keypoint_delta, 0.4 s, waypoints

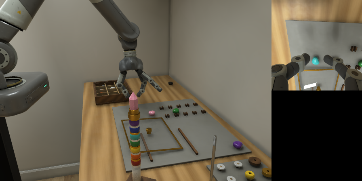R -27 383 1005, 4 99 -10, 98 -2 18, 32, tips 0 -28 176, 30 125 156, 0 27 178, -30 125 157. Base. Camera 486, -1 35 94, 100 3 0

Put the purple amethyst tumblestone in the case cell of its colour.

R594501409524500474513498522t500500500i500500500m500500500r500500500 B500500500
